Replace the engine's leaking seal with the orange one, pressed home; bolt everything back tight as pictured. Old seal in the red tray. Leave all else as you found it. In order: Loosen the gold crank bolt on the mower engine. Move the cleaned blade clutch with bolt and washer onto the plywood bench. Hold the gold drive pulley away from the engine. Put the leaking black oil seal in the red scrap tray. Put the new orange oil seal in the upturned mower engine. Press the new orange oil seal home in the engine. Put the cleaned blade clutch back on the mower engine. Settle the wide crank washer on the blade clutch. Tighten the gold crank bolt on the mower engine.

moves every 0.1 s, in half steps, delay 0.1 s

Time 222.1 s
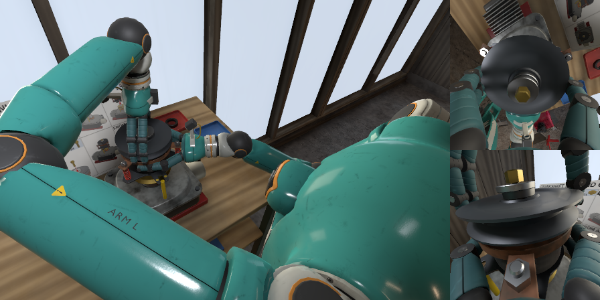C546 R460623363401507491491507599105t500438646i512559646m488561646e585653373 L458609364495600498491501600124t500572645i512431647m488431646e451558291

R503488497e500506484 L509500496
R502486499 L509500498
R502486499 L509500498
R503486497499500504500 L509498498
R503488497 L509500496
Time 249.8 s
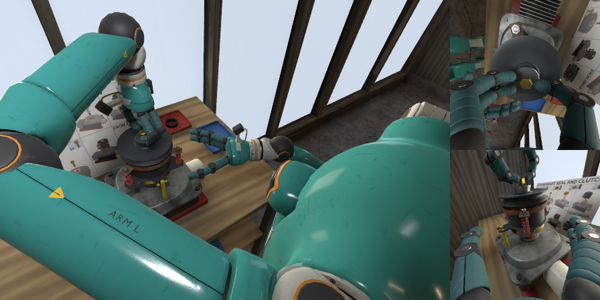C546 R489625366401506491491508599126t500419643i512579644m488579644e613658368 L459606363500600500419500558026t500522629i512479630m488479630e451556290

L500498500500392502500
L500502500498392500500
L500500500498394500500
L498500500500400502500
L500500500500438500500
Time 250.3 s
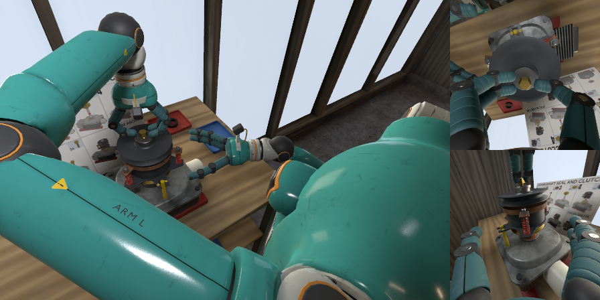C546 R489625366401506491491508599126t500419643i512579644m488579644e613657368 L459606363500600500407500463026t500522629i512479630m488479630e452552289

L500500500500478500500
hold
hold
Lt500496500i500504500m500504500
L502500500500502500500t500495500i500505500m500505500
L500500500500504500500
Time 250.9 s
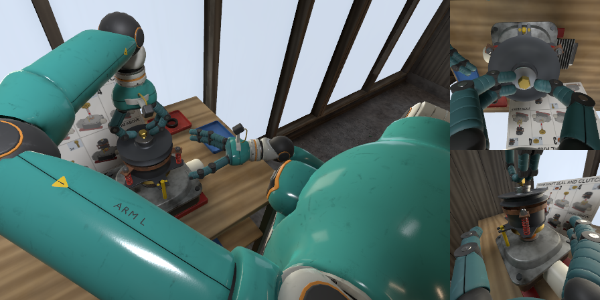C546 R489625366401506491491508599126t500419643i512579644m488579644e613657368 L459606363500600500416500446025t500521629i512480630m488480630e452551289

L500500500t500497500i500505500m500505500
L500500500500502500500t500498500i500505500m500505500
Lt500497500i500505500m500505500
L500500500500502500500t500499500i500505500m500505500
L500500500500504500500t500502500i500505500m500499500
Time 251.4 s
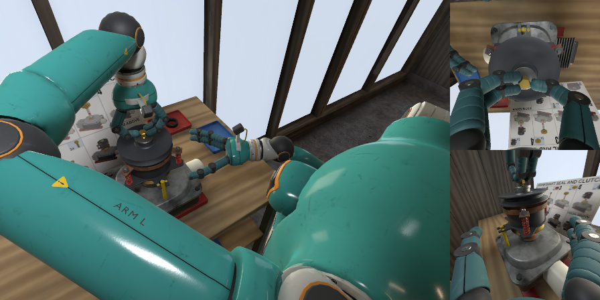C546 R489625366401506491491508599126t500419643i512579644m488579644e613657368 L459606363500600500414500448012t500516629i512487630m488487631e452551289

Li500505500
L500502500500508500500i500505500
L498502500500546498500t500497499i500501499m500503499
L498502500500586498500t500494498i500502498m500505498
L498502500500602500500t500492496i500504496m500507497
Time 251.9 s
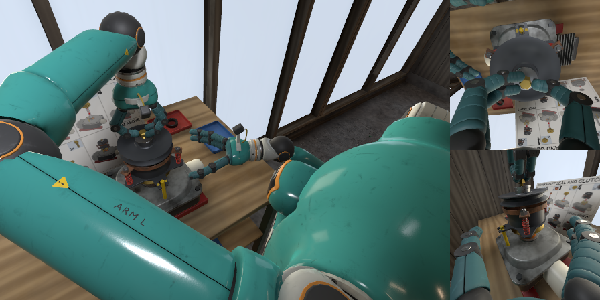C546 R489625366401506491491508599126t500419643i512579644m488579644e613657368 L459606363500600500407500463012t500518629i512491631m488487631e452552289

L500500502500606500500t500491496i500506496m500507497
L501500502500606498500m500508496
L502500500500606498500t500491496m500509496
L502500500500608500500t500491495i500505498
L504500501500608500500i500504499e500504502
